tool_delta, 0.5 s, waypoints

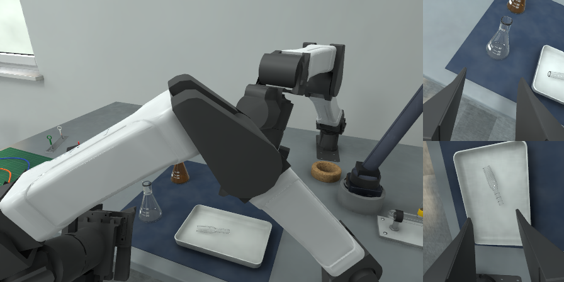R 30 327 476, -26 96 -14, 30 22 93, 50. L -169 322 398, 7 54 84, 99 2 -10, 60. Camera 441, 0 43 90, 100 0 0

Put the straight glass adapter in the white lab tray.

done
